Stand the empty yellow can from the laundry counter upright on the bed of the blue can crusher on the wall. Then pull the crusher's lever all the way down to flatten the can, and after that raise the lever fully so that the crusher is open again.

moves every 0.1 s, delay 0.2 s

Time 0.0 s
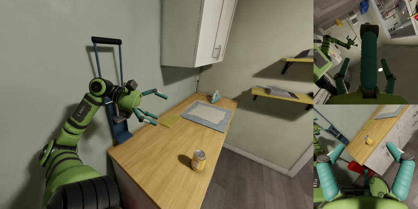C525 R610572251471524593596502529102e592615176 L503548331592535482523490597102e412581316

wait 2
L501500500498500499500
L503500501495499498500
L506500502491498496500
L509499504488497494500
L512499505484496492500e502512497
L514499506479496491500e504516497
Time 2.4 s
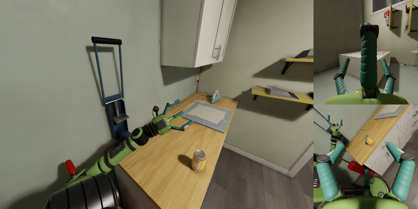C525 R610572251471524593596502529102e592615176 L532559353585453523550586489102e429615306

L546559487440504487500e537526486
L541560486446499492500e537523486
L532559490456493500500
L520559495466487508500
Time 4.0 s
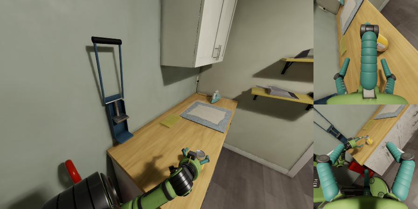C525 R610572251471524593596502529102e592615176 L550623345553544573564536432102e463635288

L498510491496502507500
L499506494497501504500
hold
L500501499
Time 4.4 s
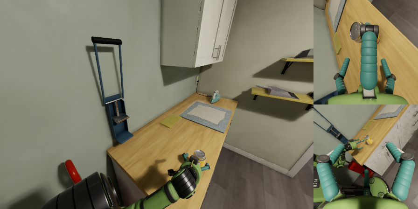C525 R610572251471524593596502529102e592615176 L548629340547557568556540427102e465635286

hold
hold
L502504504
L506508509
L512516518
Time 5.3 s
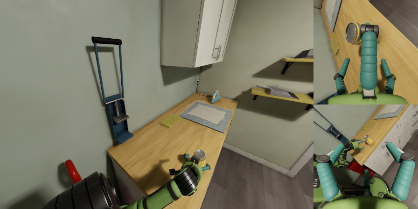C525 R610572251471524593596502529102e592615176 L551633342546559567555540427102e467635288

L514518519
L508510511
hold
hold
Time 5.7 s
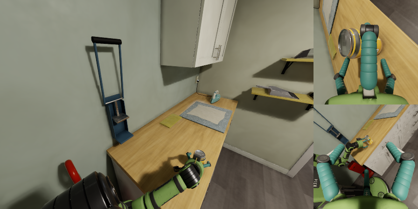C525 R610572251471524593596502529102e592615176 L558642352546559567555540427102e471634291

L500500500500500500473
hold
hold
hold
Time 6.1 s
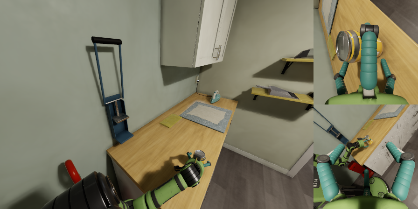C525 R610572251471524593596502529102e592615176 L559643353546559567555540427099e471634291

L500501500
hold
L500501500500500500497
hold
hold
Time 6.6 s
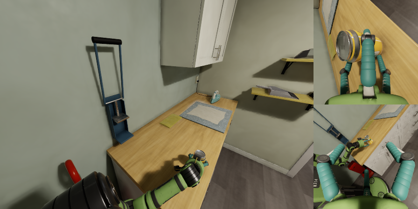C525 R610572251471524593596502529102e592615176 L558643353546559567555540427077e471634292

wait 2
L500496501
L500489501
L496476502500498500500
L491465502500496500500
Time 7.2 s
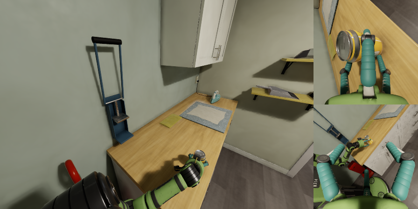C525 R610572251471524593596502529102e592615176 L558643353546559567555540427077e471634292

L478462504500490500500
L465465507500484500500
L455475510500479500500
L449484511500476500500
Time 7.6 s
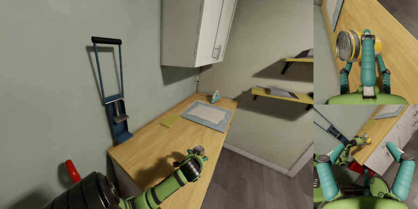C525 R610572251471524593596502530102e592615176 L554633354542559569559540430077e473633293

L447490511500475500500
L447492511500474500500
L447493510500474501500
L446494510500474501500
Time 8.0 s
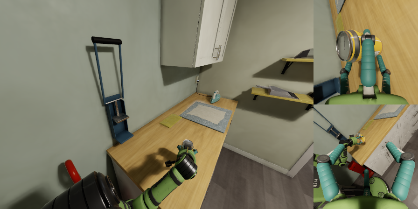C525 R610572251471524593596502530102e592615176 L539627357524559577575540447077e474634291

L446494510500475501500
L447494510500475500500
L447493510501475500500e505501493
L447493510501475500500e513502486
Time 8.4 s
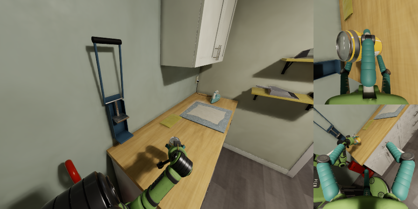C525 R610572251471524593596502530102e592615176 L522625360501559581586540469077e473635289

L447493509500475500500e522502481
L447494509500475501500e528501481
L446493510500475501500e531498485
L445494513500475501500e528496493
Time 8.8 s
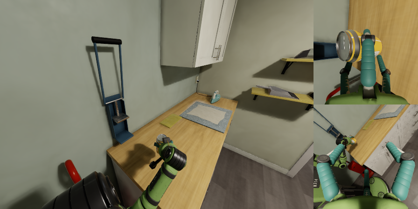C525 R610572251471524593596502529102e592615176 L505623363480559578592540494077e476635286

L443494518500475501500e527494501
L441495522500475500500e520493514
L439496527500476500500
L439496531500477500500
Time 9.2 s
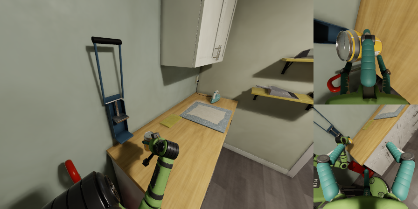C525 R610572251471524593596502529102e592615176 L487621368459559570590540519077e485635283

L444497532500479501500
L451497530500482500500
L463498523500487500500
L474498516501491500500
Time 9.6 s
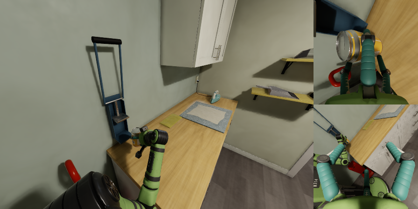C525 R610572251471524593596502529102e592615176 L469619377443559557582541540077e487632292

L486499509
hold
hold
hold
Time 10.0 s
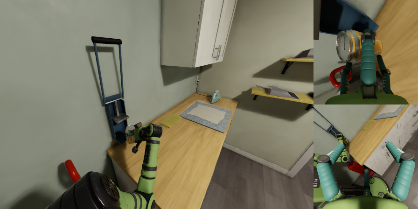C525 R610572251471524593596502529102e592615176 L460619382437559551578540548077e486629299

hold
L496500503
L491500507
L482500515
L474500522
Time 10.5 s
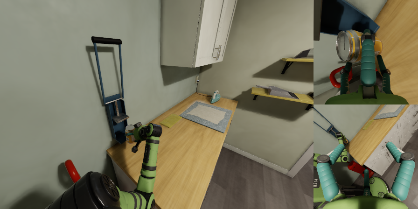C525 R610572251471524593596502529102e592615176 L459619382437559551578540549077e485629299

L467500528
L464501530
L463501530
L465501528
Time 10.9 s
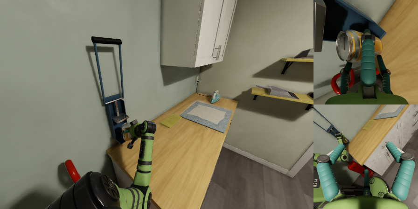C525 R610572251471524593596502529102e592615176 L451619389437559551577540549077e482628304

L474505521
L484508513e488497506
L493508506e492500501
L497504502500500500516
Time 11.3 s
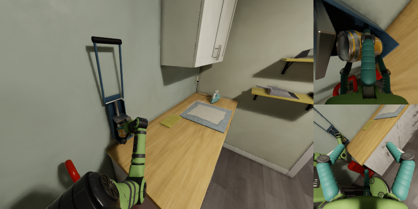C525 R610572251471524593596502529102e592615176 L441620397437559551578540549077e477625310

hold
hold
hold
hold
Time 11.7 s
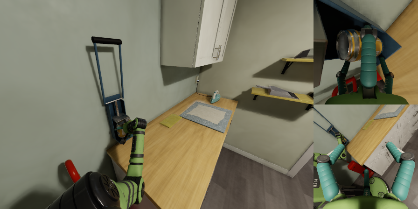C525 R610572251471524593596502529102e592615176 L440622398437559551578540549093e475625310

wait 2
L504497497
L509493493
L518484486
L526476479
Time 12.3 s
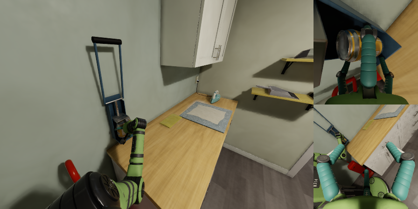C525 R610572251471524593596502529102e592615176 L440621398437559551578540549093e475625310

L533465472
L536457469e529494501
L534448471501500501500e544486505
L528440475501501501500e556476509
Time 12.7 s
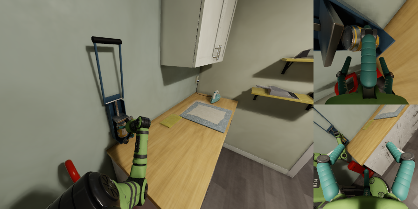C525 R610572251471524593596502529102e592615176 L447615393437559551578540548093e479625309

L518433482501501501500e562464515
L510429488502501501500e556455521
L503427493502501501500e549449524
L499427496502502502500e538446527
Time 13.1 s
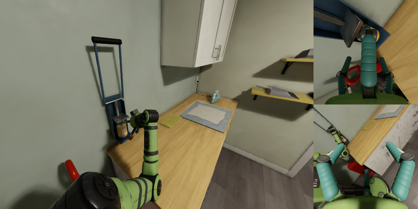C525 R610572251471524593596502529102e592615176 L457597385438558553578540548093e494619312

L498426497502502502500e534441526
L498426497502502502500e525441525
L498425497503502502500
L498425497503502502500
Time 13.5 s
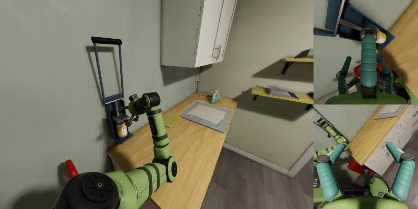C525 R610572251471524593596502529102e592615176 L457574383438556555578540547093e508603320

L498426497503502502500e512436517
L498426498503502502500e512433512
L498426498503502502500
L499425497503502502500
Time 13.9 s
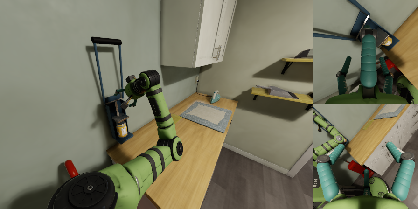C525 R610572251471524593596502529102e592615176 L457550382438553558579541546093e513583328

L498425497503502502500
L498426497503503501500
L497426498503503501500
L497427499503503501497
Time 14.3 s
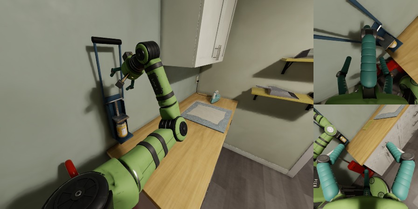C525 R610572251471524593596502529102e592615176 L457526381439551561579541546093e514561331

L494429502503502502500
L491433506504502502492
L484442515503502502500
L477454524503502501494
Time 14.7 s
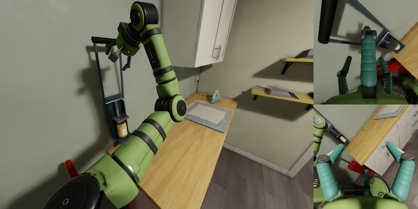C525 R610572251471524593596502529102e592615176 L456503381440549564580541544090e510540330

L471471533
L467485538502501501496
L467496540
L469502538501501500500
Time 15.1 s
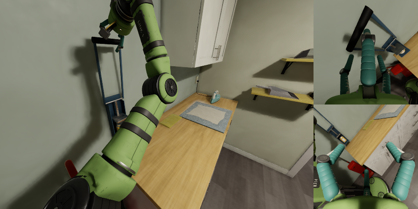C525 R610572251471524593596502530102e592615177 L450486387440546565580541544078e500525328

L475505531
L482506522
L490504512
hold
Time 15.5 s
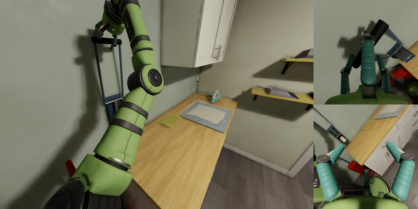C525 R610572251471524593596502530102e592615176 L439486398440546566580540544073e490520330

hold
L500501500500500500461
L500501500
hold
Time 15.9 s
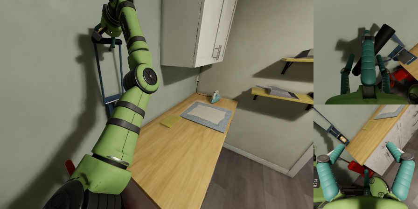C525 R610572251471524593596502529102e592615176 L437487401441545566580540544073e487520331

hold
hold
hold
hold
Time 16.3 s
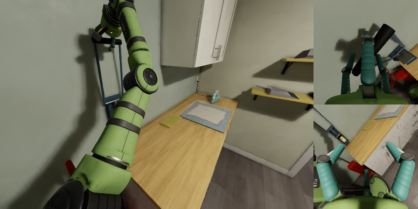C525 R610572251471524593596502529102e592615176 L437487401441545566580540544059e488521331

hold
hold
hold
L500500500500500501506
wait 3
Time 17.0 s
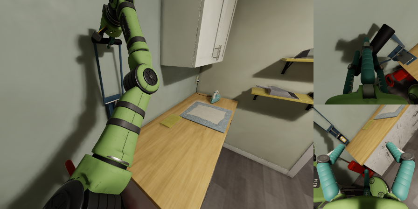C525 R610572251471524593596502529102e592615176 L437487401441545566580540545038e488521331

hold
L500500500499501500500
hold
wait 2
L504501496
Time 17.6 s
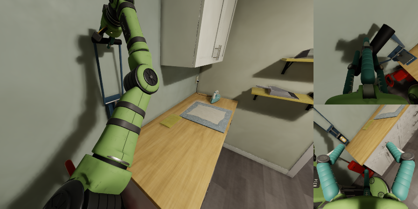C525 R610572251471524593596502529102e592615176 L437487401441545566580540545038e488521331

L510502492
L521506482498500500500
L533510472497500499500
L544516464496500498505
L550522459495500497500
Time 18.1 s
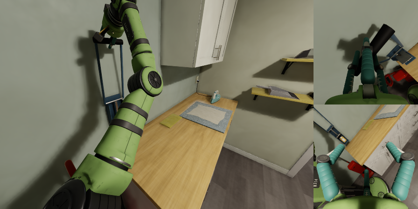C525 R610572251471524593596502529102e592615176 L439487399441545567580539545038e491522331

L551528458494500496500
L549532459494500496500e545524484
L542532465494500496500e543521480
L535530471494500497500e539517477
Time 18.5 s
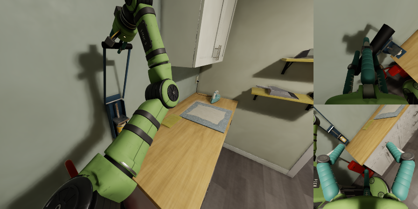C525 R610572251471524593596502529102e592615177 L455494386442548566581538544038e504531330

L528527477e533514478
L524525480e527516482
L521524483e523516484
L520524483e519520488
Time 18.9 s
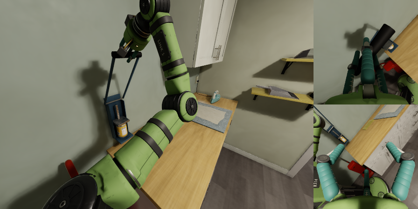C525 R610572251471524593596502529102e592615176 L467503377444551565583536543038e517538324

L520526483
L521528483499500502500
L526538478501500504500
L529544477503500507500
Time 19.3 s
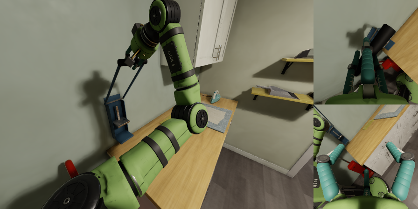C525 R610572251471524593596502529102e592615176 L473510372444552565583536543038e524544319

L530552475504500509500
L529558476505500510500e509584475
L527563478506500511500e499590472
L524566480506500511500e490591468
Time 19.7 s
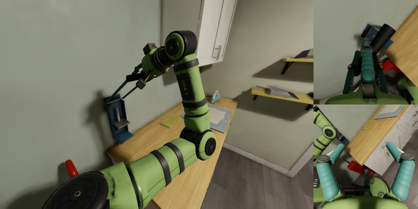C525 R610572251471524593596502529102e592615176 L481522365441545567580539545038e531563313

L520568484505500509500e482587464
L517570487504500508500
L512571490502500506500
L509573493e457566471
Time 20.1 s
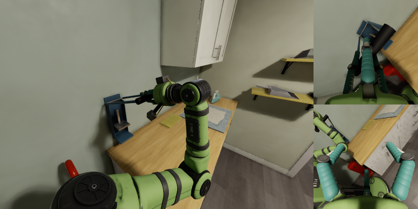C525 R610572251471524593596502530102e592615176 L490544358436529571575544550038e530592303

L505574497e452558475
L501575500e451550475
L497575504497500500500e453543471
L493575507
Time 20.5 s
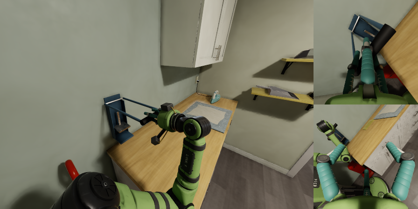C525 R610572251471524593596502530102e592615177 L492567356435524572573546551038e517616293

L489573510
L485572514
L482570517
L479568519
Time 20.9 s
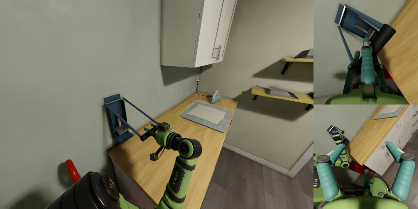C525 R610572251471524593596502530102e592615177 L490590358435524572573546551038e501629283

L478561520
L479552519e469507494
L483539516
L487528512
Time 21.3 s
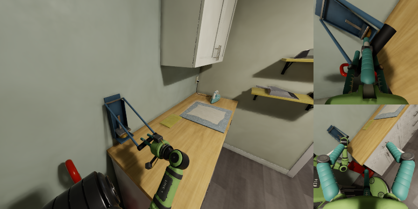C525 R610572251471524593596502530102e592615177 L483611363435524572573546551038e487635276

L491519509
L494514506
L496509504
hold
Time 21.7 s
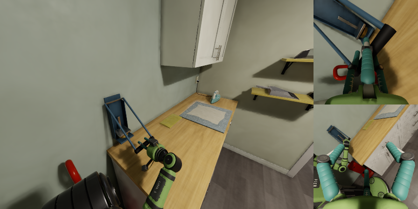C525 R610572251471524593596502529102e592615176 L479620367435524572573546551038e480636274

hold
hold
L500503501
L503497498
L510486493
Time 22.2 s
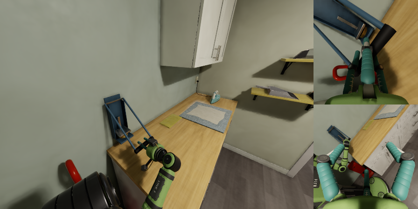C525 R610572252471524593596502529102e591615177 L478620368435525572573546550037e479636275

L517471487
L524454481
L528441478
L526434479
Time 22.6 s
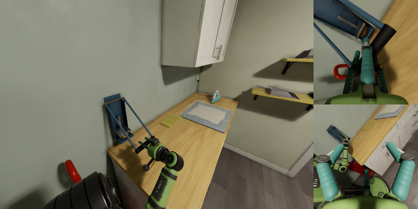C525 R610572251471524592596502529102e593615175 L482616364434527570573546551037e483636274

L521441484
L513459491e521491513
L506477496
hold
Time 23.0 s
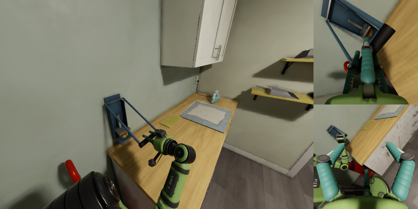C525 R610572251471524593596502529102e592615176 L488599359434528570573546551038e495632278

hold
hold
L500500500500500500500
hold
hold
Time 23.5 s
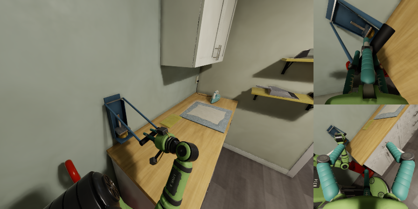C525 R610572251471524593596502529102e592615176 L489596358434527570573546551038e497631280

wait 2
L502486498
L505472496500501501500
L507458495500501502500
L508451495
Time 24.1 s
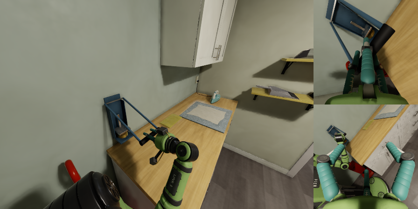C525 R610572251471524593596502529102e592615176 L490595358434528570573545551037e498631280

L506443496501502504500
L504446498
L501461500
hold
